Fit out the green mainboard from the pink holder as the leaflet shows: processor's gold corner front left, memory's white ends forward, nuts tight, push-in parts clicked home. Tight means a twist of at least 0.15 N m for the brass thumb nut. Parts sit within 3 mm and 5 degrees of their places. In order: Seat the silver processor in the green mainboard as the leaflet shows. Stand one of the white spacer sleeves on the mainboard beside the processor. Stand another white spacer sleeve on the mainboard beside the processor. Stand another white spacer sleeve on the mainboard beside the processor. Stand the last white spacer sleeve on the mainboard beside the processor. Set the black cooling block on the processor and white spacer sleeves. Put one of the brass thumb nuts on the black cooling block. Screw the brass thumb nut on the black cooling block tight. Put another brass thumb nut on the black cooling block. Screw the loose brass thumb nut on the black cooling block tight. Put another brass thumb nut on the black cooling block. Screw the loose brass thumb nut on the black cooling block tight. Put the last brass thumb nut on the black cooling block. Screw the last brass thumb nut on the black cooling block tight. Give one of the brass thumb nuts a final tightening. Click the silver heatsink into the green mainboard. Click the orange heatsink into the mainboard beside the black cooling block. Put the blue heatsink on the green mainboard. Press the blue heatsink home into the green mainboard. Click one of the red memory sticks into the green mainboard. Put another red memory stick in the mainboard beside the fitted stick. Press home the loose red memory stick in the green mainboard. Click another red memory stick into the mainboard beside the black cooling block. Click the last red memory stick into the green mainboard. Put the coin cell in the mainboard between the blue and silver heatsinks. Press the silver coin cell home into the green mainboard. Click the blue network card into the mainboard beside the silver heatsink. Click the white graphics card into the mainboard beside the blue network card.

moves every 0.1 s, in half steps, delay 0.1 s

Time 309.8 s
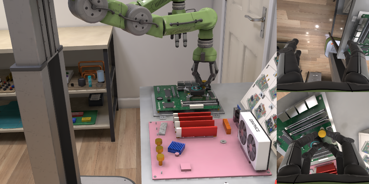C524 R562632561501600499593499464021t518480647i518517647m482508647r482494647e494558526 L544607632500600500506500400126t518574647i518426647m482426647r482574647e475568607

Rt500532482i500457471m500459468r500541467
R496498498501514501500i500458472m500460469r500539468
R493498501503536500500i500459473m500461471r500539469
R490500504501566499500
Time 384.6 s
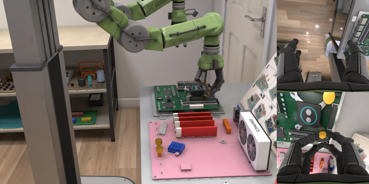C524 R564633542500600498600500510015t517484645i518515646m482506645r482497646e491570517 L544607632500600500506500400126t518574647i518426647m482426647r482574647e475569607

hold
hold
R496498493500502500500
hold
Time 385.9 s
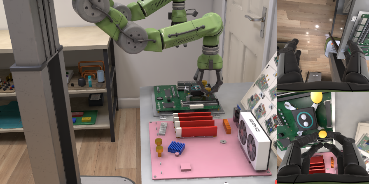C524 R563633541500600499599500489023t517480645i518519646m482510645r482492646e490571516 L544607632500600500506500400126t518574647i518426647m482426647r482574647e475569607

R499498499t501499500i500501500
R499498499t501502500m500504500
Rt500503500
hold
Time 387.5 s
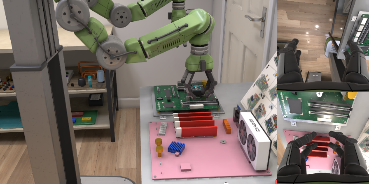C524 R548625514501600499599499516032t518476646i518524646m482524646r482476647e474580505 L544607632500600500506500400126t518574647i518426647m482426647r482574647e475569607

R448504404497466500500
R448502404499464501500
R446502403499464501500
R446502406499464501500
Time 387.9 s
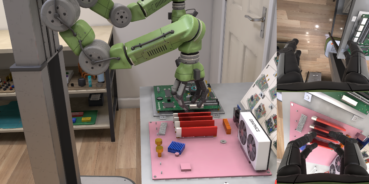C524 R537625495502600500591498540032t518476646i518524646m482524646r482476647e463582500 L544607632500600500506500400126t518574647i518426647m482426647r482574647e475569607

R446502406497464500500
R446502406497466500500
R445502404497468500500
R445502404499470501500
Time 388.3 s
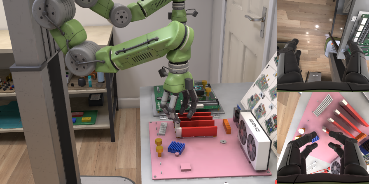C524 R526626476503600500579498561032t518476646i518524646m482524646r482476647e454582498 L544607632500600500506500400126t518574647i518426647m482426647r482574647e475569607

R447508410499472501500
R453514419499476501500
R462528437499484501500
R474536456497490500500
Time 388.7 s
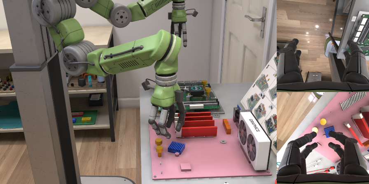C524 R516628459503600500566498575032t518476646i518524646m482524646r482476647e450581498 L544607632500600500506500400126t518574647i518426647m482426647r482574647e475569607

R487536477497494500500
R495526491
R499512499
R499504501
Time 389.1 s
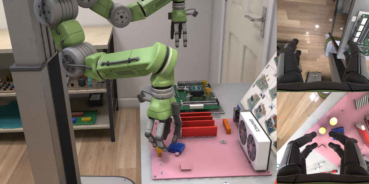C524 R514634454503600500564498577032t518476646i518524646m482524646r482476647e450583498 L544607632500600500506500400126t518574647i518426647m482426647r482574647e475569607

hold
hold
Re503486500
hold
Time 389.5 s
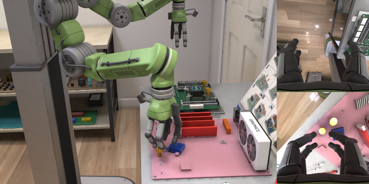C524 R514635454503600499564499577032t518476646i518524646m482524646r482476647e449583498 L544607632500600500506500400126t518574647i518426647m482426647r482574647e475569607

hold
hold
hold
R499514499500500503500
R497528497503500506500
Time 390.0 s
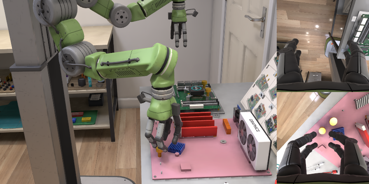C524 R514636454502600499564499577032t518476646i518524646m482524646r482476647e450582498 L544607632500600500506500400126t518574647i518426647m482426647r482574647e475569607

R499530499
R499522499
hold
R497502500
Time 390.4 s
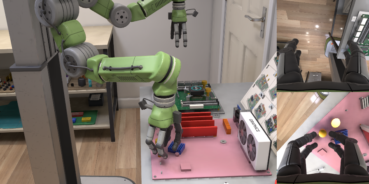C524 R514641454500600501564500577032t518476646i518524646m482524646r482476647e451583497 L544607632500600500506500400126t518574647i518426647m482426647r482574647e475569607

hold
R499500501
Rt500502500i500498500m500497500r500503500
Rt500504500i500495500m500495500r500505500
Rr500505500
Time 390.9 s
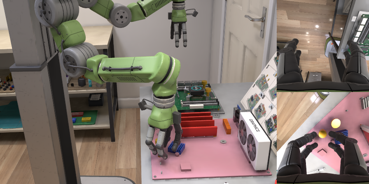C524 R514641454500600501564500577030t518477646i518523646m482522646r482478647e450583497 L544607632500600500506500400126t518574647i518426647m482426647r482574647e475569607

Rt500504500i500495500m500495500r500505500
Rt500504500i500495500m500495500r500505500
Rt500504500
Rt500503499i500494498m500494498r500506498
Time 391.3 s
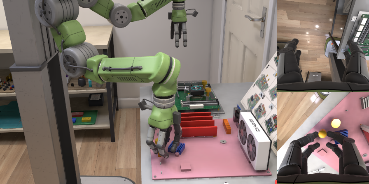C524 R514641454500600501564499577020t518482646i518518647m482516647r482484647e450583497 L544607632500600500506500400126t518574647i518426647m482426647r482574647e475569607

Rt501512495i500480491m500481492r500519491
Rt501521490i500469483m500472484r500529484
Rt500519491i500472486m500479489r500521489
Rt500518492i500474488m500484492r500516492
